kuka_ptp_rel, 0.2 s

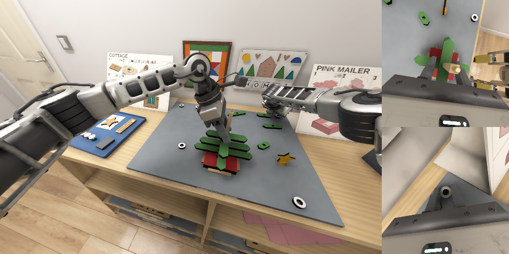R joints 91 26 -123 39 -112 61 88, 678 -444 36, 37 -61 -70, -86 -51 0, 27. L joints 86 11 -76 85 -79 77 -31, 419 -106 136, -13 -48 -87, -97 26 0, 44. Torso joints 367. Base. Head 1 39. Camera 126 1 400, 77 1 -63, 1 -100 0

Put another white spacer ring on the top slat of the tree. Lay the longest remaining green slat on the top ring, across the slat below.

R: PTP_REL {A1 5.85, A2 4.45, A3 -1.30, A4 14.52, A5 -2.77, A6 4.05, A7 5.22}
R: GRIP(0.0)
L: PTP_REL {A1 -0.04, A2 0.00, A3 0.01, A4 -0.13, A5 0.03, A6 0.02, A7 -0.13}
